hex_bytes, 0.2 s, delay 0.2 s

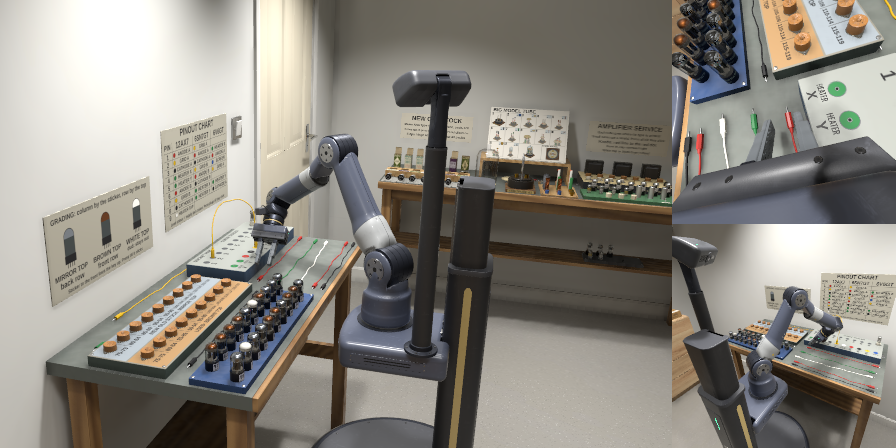R -207 710 1880, -16 74 -66, -97 -1 22, 30. Base. Camera 767, 1 29 96, 100 -3 0

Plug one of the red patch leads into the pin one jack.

80D8048028087FB801B9E800800800
